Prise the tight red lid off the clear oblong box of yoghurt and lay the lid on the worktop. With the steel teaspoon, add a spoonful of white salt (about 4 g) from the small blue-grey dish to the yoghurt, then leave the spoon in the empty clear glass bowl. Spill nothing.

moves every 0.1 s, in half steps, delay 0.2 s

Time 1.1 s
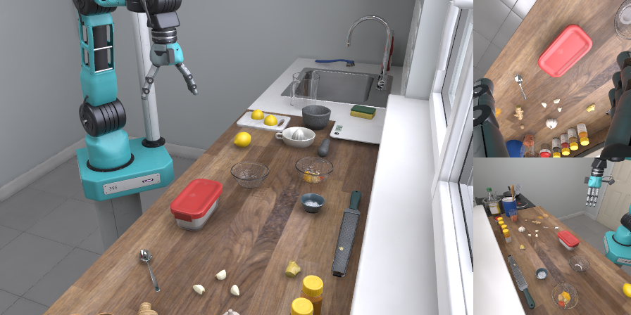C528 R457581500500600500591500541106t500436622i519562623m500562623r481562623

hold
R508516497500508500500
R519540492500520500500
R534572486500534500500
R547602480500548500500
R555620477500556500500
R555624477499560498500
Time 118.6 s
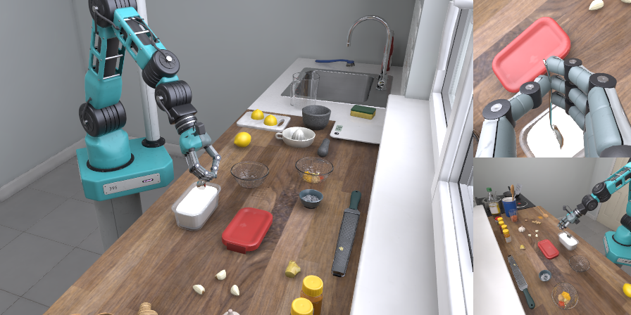C528 R484627472542575450418509444000t500492620i519502622m500503622r481503622

hold
hold
hold
hold
hold
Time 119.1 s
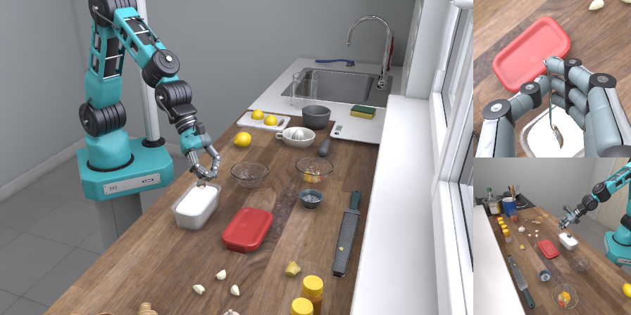C528 R484627472542575450418509444000t500492620i519502622m500503622r481503622

hold
hold
hold
hold
hold
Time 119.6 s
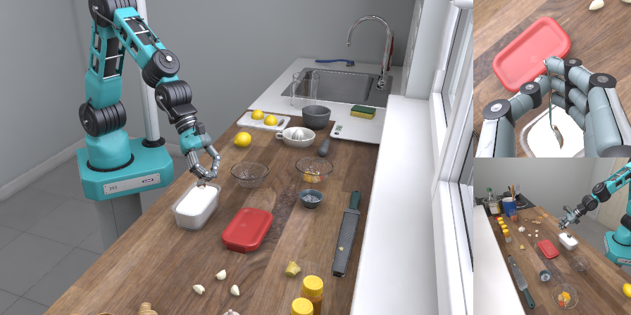C528 R484627472542575450418509444000t500492620i519502622m500503622r481503622

hold
hold
hold
Ri500492496m500479486r500492496
hold
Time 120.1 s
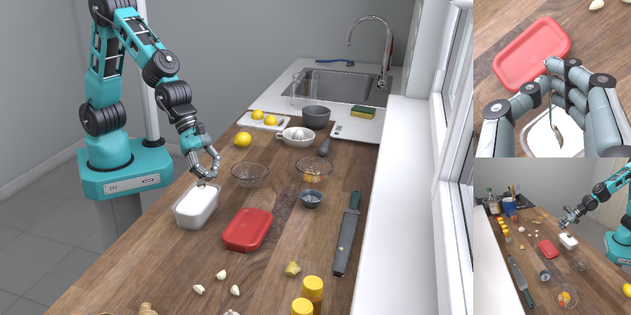C528 R484627472542575450418509444000t500492620i519502622m500503622r481503622

hold
R514490500500498500500
R536476500503498498500
R569474502505496494500
R602482503509494492500
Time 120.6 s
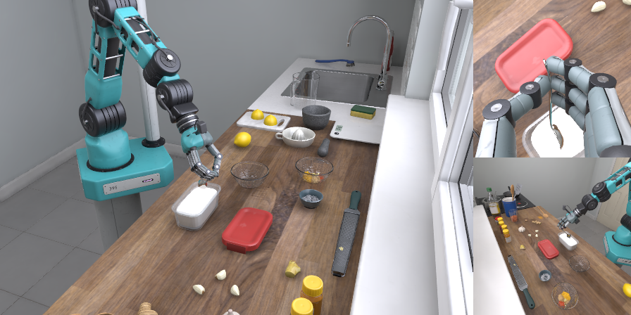C528 R486625472543575450418509443000t500492620i519502622m500503622r481503622

R622492504512494489500
R626498504512494489500
R623504503511494488500
R623510503511492488500
R622516502511492488500
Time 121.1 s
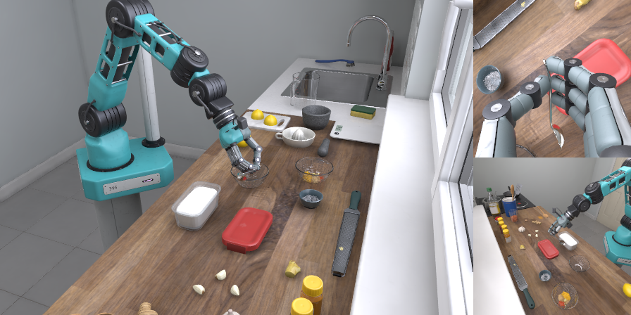C528 R514622473551576459422521441000t500492620i519502622m500503622r481503622

R623522503511492488500
R619526504512494489500
R612528504510494490500
R590534504508496490500
R562540502504496492500
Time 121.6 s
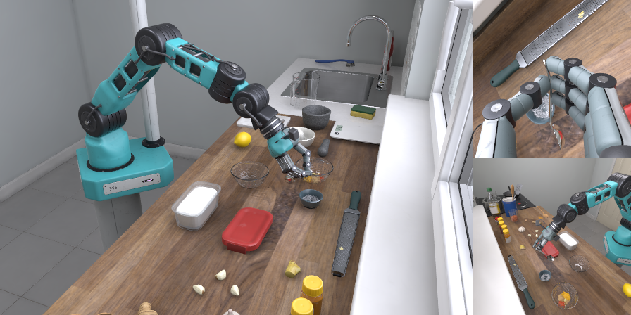C528 R547627475560574471428535440000t500492620i519502622m500503622r481503622

R539538500504498495500
R522530500
R510518500
hold
hold
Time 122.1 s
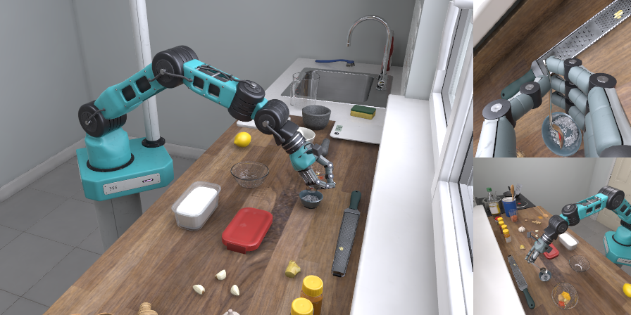C528 R559636475564573475431540440000t500492620i519502622m500503622r481503622

R507514503495488503500
R512530504490478507500
R511532502488482508500
R504524502490494507500
R502518503
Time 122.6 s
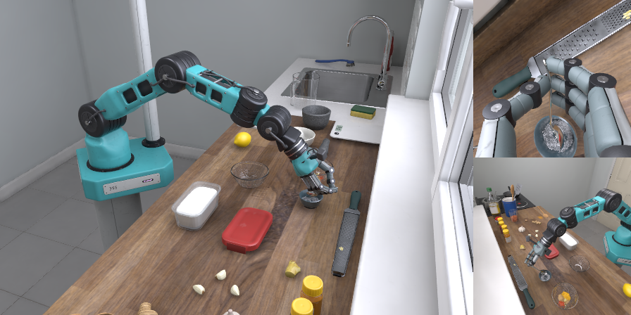C528 R561640476564574478436535432000t500492620i519502622m500503622r481503622

R500514500502500499500
R497510495512500492500
R494510492520500486500
R495512493523500484500
R495514493524500486500
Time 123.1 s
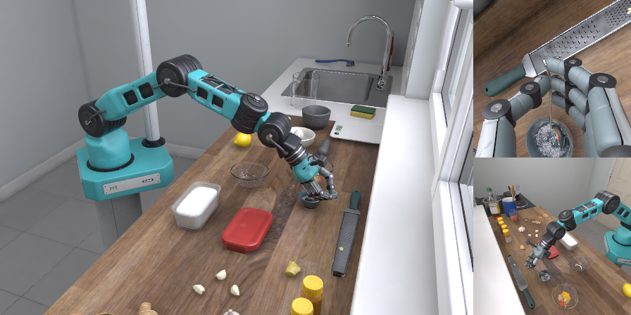C528 R561644475565573480437537432000t500492620i519502622m500503622r481503622

R498514494523500487500
R499512496521500485500
R501510497518500488500
R501510497517498489500
R502510499515498490500
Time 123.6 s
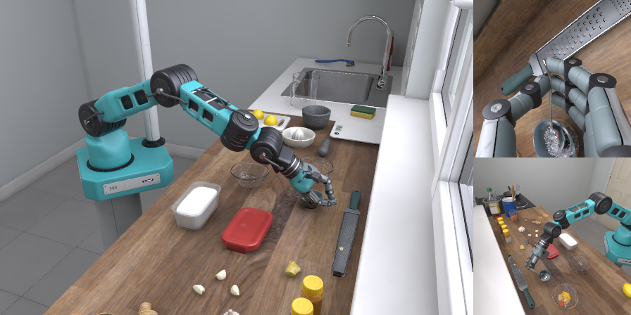C528 R561647474574567494443558442000t500492620i519502622m500503622r481503622

R503508501513500491500
R503508501512500492500
R502506499512500492500
R501506502513500491500
R501506502513500491500
